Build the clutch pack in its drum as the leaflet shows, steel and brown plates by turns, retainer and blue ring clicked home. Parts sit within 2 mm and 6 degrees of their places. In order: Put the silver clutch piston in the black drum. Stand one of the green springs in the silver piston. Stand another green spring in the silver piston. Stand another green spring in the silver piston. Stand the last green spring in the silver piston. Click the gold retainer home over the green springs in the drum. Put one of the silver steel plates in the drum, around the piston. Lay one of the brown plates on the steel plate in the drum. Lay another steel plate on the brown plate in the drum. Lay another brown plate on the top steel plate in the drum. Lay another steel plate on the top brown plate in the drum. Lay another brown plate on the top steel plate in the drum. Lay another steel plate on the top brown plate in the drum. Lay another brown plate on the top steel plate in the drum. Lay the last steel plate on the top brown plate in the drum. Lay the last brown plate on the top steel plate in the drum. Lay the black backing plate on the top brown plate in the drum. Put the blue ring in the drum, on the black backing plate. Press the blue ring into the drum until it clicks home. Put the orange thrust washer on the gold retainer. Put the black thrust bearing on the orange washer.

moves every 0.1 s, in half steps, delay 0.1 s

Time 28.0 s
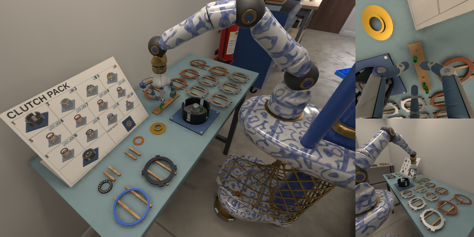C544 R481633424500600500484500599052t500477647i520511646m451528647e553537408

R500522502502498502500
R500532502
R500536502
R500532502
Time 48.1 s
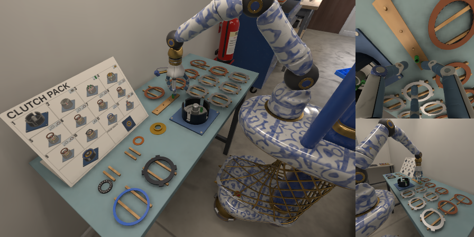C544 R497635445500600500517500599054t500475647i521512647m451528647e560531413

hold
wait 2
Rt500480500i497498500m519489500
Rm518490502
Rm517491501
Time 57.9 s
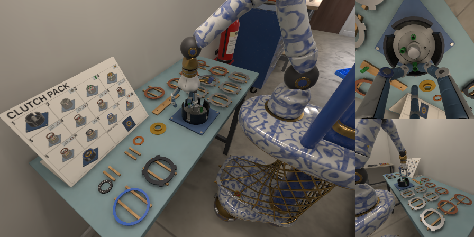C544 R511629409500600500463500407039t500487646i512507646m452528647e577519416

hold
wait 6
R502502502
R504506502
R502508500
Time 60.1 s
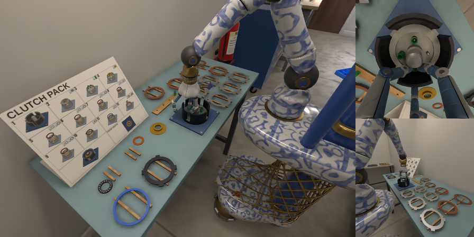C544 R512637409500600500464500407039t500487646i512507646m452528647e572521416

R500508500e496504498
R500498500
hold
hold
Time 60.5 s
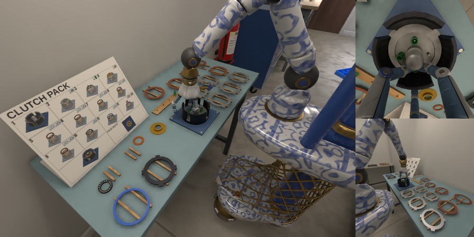C544 R512638409500600500464500407039t500488646i513507647m452528647e572521416

hold
hold
hold
Rt500491500i508505500
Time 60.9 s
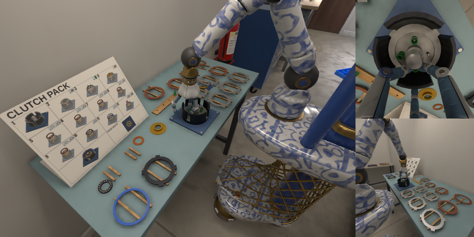C544 R512638409500600500464500407039t500488646i513507647m452528647e572521416

Rt500484500i511507499
Rt500483498i510506498
Rt500493500i506504500
Rt500502501i500500501
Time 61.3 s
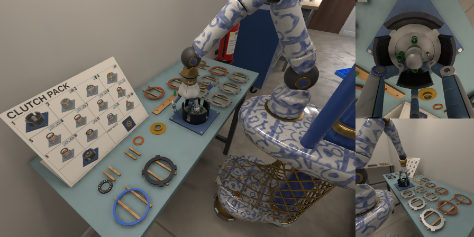C544 R512638409500600500464500407057t500472645i522513645m452528647e572521416

Rt500506502i498498502
Ri497498501
hold
hold
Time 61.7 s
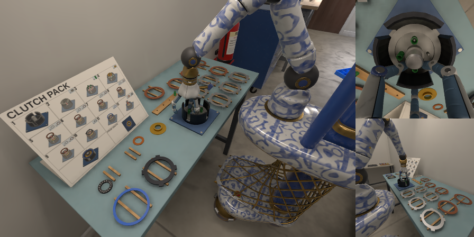C544 R512638409500600500464500407052t500477646i521512647m452528647e572521416

hold
R502472500
R500446504500498500500
R496442518500494500500
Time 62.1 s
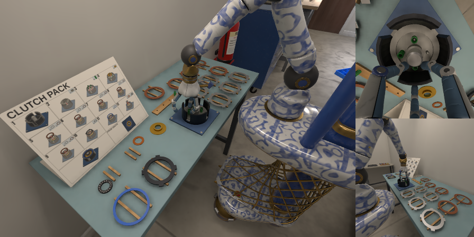C544 R512632410499600500465500406052t500477646i520511647m452528647e576519416

R485452537500488498500
R472468567500478498500
R462480592500468500500
R459494604500464500500
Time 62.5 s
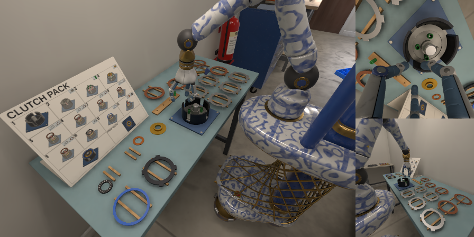C544 R507624423500600500480500402052t500477646i520511647m452528647e576520421

R459504606500464500500
R459518604500462502500
R462530598500464502500
R472538571502470502500
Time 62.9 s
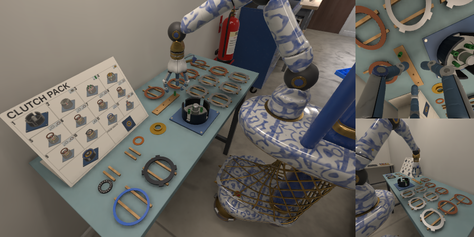C544 R498628444500600499507499400052t500477646i520511647m452528647e569529433

R484540542502478502500
R493528517
hold
hold
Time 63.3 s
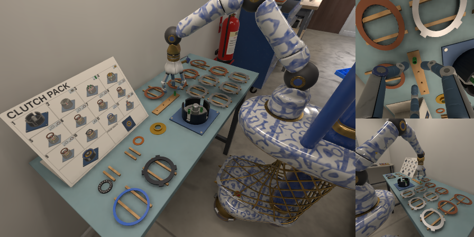C544 R496633450500600500517499401052t500477646i520511647m452528647e566533437

hold
hold
R494504497
R489508493
R492514495
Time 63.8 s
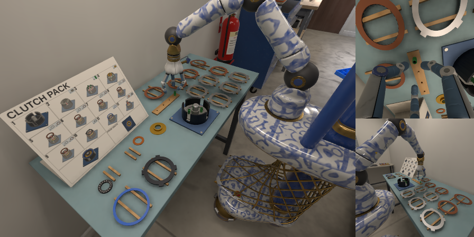C544 R495634449500600500517500401052t500477646i520511647m452528647e565534437

R498520498
R502528500
R502534500
R500528500
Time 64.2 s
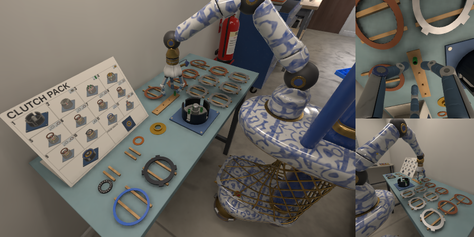C544 R494639449500600500517500401052t500477646i520511647m452528647e563536438

R500518500
R500508500
hold
hold
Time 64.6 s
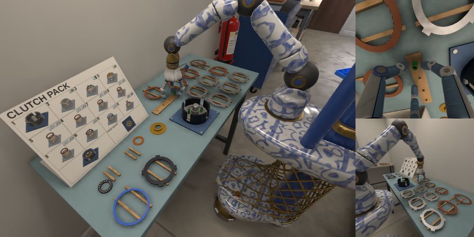C544 R494642449500600500517500401052t500477646i520511647m452528647e562537438

hold
hold
Rt500509500i492495500
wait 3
Ri497499499
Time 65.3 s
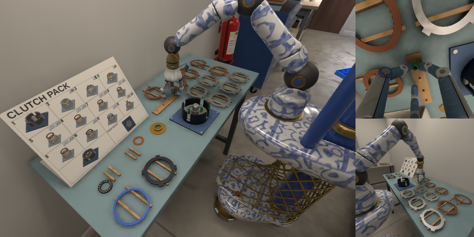C544 R494642449500600500517500401041t500485647i514507647m452528647e562537438

Rt500502500i496498499
Rt500503500i495498498
Rt500504500i495497498
Rt500504499i495496498
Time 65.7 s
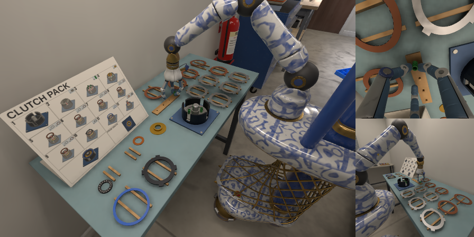C544 R494642449500600500517500401040t500486647i511508647m452528647e562537438

Rt500502499i498497499
Rt500499499i502499500
Rt500498500i504502501
Rt500488500i508505501
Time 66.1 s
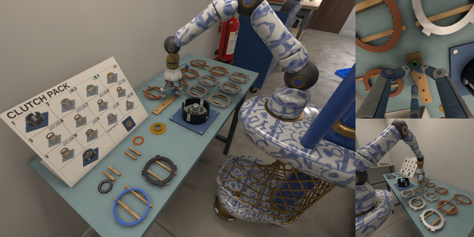C544 R494642449500600500517500401035t500489646i509505645m452528647e562537438

Rt500487501i512507501
hold
hold
Rt500499500
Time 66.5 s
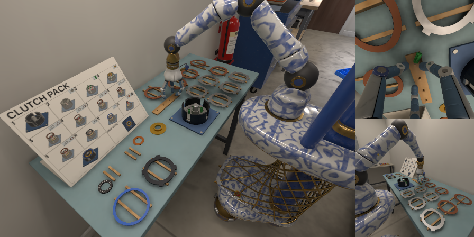C544 R494642449500600500517500401052t500476647i519511646m452528647e562537438

Ri501501500
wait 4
R500490500500504500500
R500482500500510498500
R502482500498520498500
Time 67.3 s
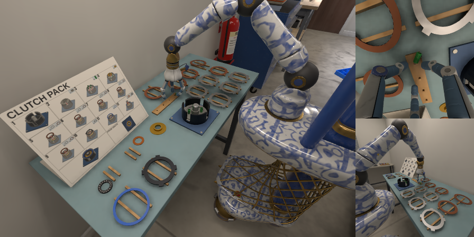C544 R494641449500600500515500401054t500476647i521512646m452528647e563536437

R502488502494532501500
R502490504494538501500
R505488506494540501500
R505488506494540501500
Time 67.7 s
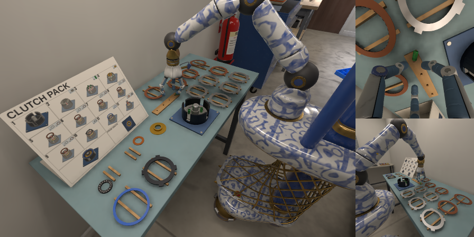C544 R495638449500600497491497400054t500476647i521512646m452528647e564535437

R507490507494540501500
R507492507494538501500
R509492507494538503500
R511492509494540503500
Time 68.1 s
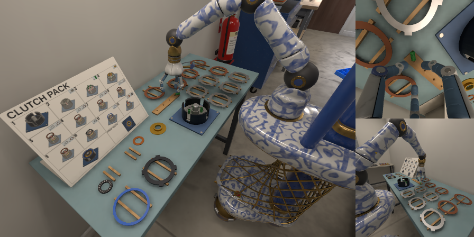C544 R496636451497600493463492407054t500476647i521512646m452528647e566533437

R511494511494540503500
R509496511494538505500
R509498509494538505500
R509498507496538504500
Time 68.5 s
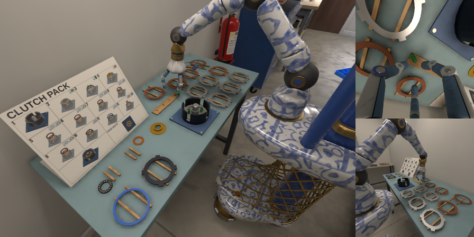C544 R498635453492599490438487422054t500476647i521512646m452528647e569531437

R509500507496540504500
R507500505496540504500
R507500505496540504500
R507502505496538504500
